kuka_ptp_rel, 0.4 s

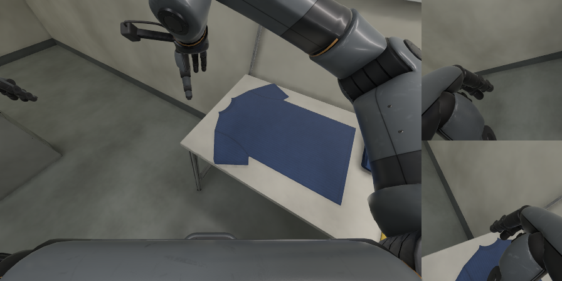R joints 86 37 -50 100 -121 103 -110, 503 55 1249, 0 0 -100, 100 0 0, 96, tips 17 -13 122, 29 106 124, 6 107 125, -18 107 121. L joints -22 64 56 132 81 -94 16, 385 468 1242, 0 0 -100, -100 0 0, 96, tips 17 13 122, 29 -106 123, 6 -107 125, -18 -107 121. Torso joints 762. Base. Head 0 55. Camera 123 0 1506, 57 0 -82, 0 -100 0

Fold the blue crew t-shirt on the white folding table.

SET_base({forward 0.0, left 0.0, turn_left -13.58})
